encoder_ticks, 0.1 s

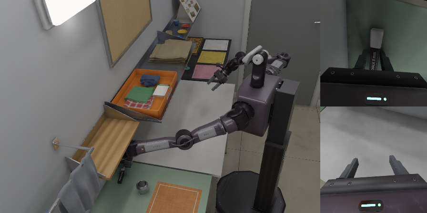R joints 100 101 -90 138 -50 10 87, 431 -233 195, 53 52 -67, 71 -70 1, 79. L joints 64 39 -4 20 -44 -71 -54, 617 614 18, 11 20 -97, -90 -40 -18, 32. Torso joints 651. Base. Camera -275 1375 1324, 48 -65 -59, -84 -54 -8
3183,3202,1024,3615,1484,2166,3043,79,2778,2490,2007,2272,1547,1236,1432,32,651,0,0,2048

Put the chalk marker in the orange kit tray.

3183,3202,1024,3615,1484,2166,3043,79,2780,2489,2007,2270,1548,1236,1431,32,651,0,0,2048
